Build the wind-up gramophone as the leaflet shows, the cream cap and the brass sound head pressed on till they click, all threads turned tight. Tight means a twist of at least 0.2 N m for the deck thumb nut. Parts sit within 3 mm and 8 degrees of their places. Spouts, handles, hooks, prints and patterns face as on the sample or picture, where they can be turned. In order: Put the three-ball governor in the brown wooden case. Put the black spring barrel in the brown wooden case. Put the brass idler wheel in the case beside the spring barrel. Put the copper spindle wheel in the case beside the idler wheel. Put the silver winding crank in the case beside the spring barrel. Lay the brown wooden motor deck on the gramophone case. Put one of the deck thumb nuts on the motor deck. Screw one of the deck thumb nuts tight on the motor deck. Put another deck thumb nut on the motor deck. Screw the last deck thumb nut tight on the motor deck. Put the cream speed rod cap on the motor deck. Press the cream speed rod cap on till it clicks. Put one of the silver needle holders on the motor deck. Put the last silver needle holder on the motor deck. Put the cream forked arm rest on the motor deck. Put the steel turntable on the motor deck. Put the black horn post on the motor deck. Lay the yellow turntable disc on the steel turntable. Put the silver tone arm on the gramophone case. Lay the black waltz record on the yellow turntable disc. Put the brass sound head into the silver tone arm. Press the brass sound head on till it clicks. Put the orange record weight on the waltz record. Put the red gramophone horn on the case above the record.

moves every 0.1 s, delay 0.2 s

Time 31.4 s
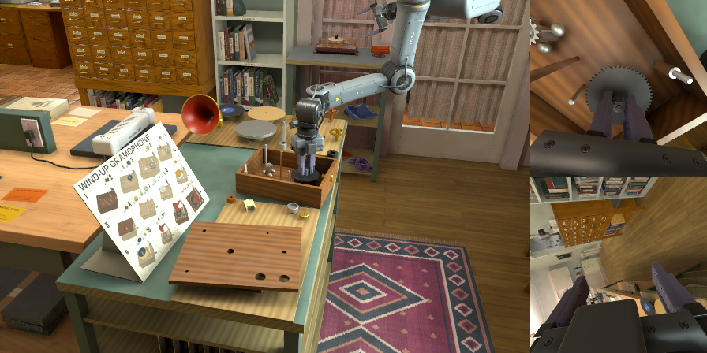C529 R614603788437547562539588472094e738583757 L536686588500600500596500529027e612614624

hold
L500497500
L500494500
L500488500
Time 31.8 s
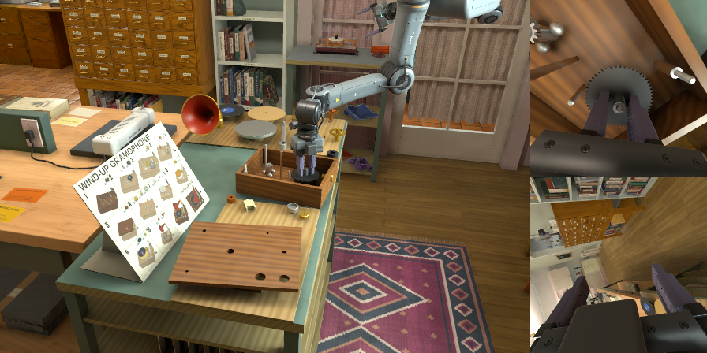C529 R614603788437547562539588472094e738583757 L536686588500600500596500529029e611614624

L501481501500501500500
L503476506500504500500
L506473513500508500500
L510474523500513500500
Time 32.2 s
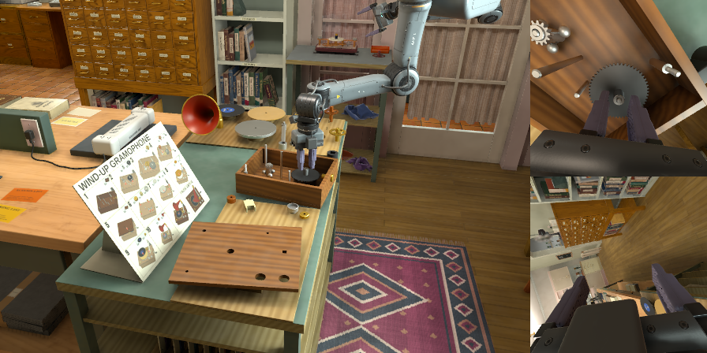C529 R614603788437547562539588472094e738583757 L536679589499600500596500528029e614614619

L515479533500518499500
L519487542500523499505
L520495545501525500500
L520501547501526500500
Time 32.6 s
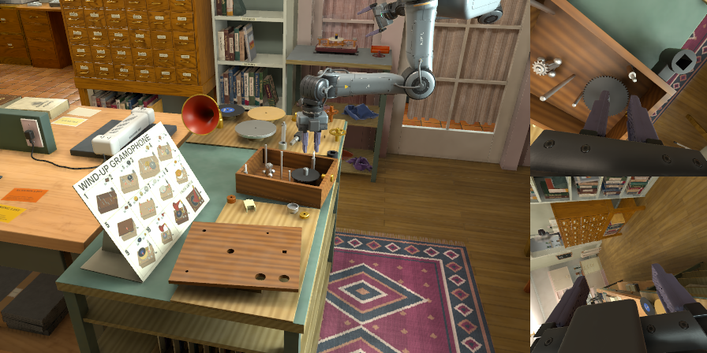C529 R614603788437547562539588472094e738583757 L541669600500600499600500505029e623613606

L520504548501527500500
L520505547500527500500
L521505547500526500500
L520504546501527500500
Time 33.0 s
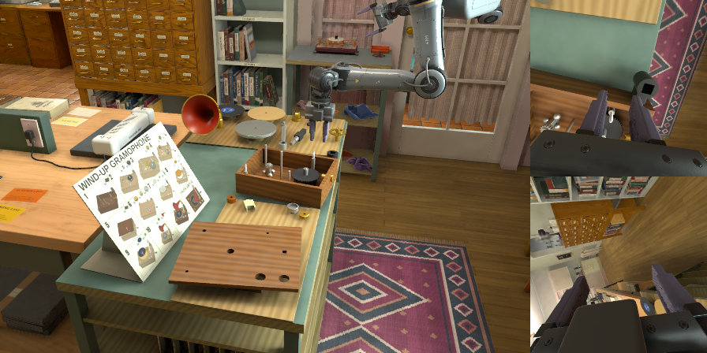C529 R614603788437547562539588472094e738583757 L550669621500600500594500466034e632611603

L520504547501527500500
L520504547500526500500
L520505547500526500500
L520504547501527500500
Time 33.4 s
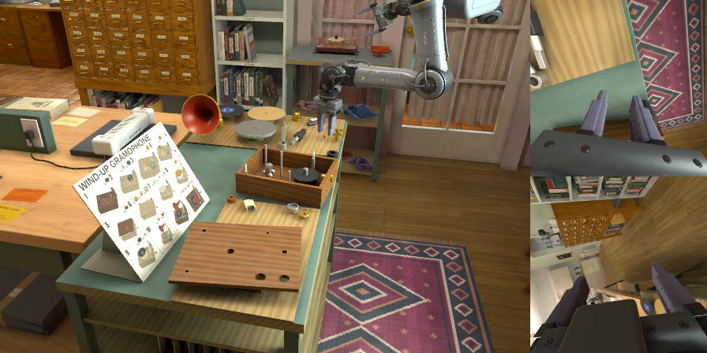C529 R614603788437547562539588472094e738583757 L559671642500600500572500431034e633610597

L520504548501527499500
L519504546500526499500
L518504544500524500500
L516503537501520500500
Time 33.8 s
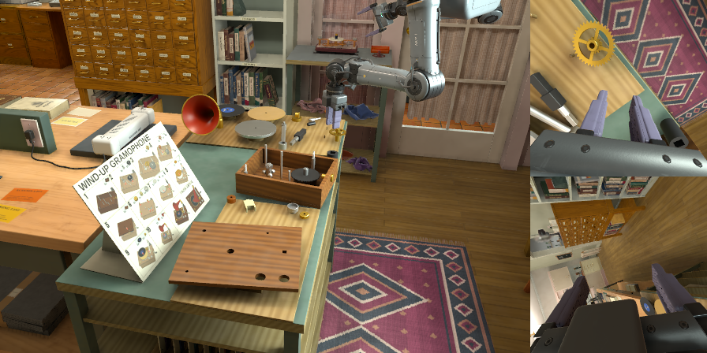C529 R614603788437547562539588472094e738583757 L568673663500600500539500408034e625611596

L511502526501515500500
L506501514501508500500
L502500506500503500500
hold
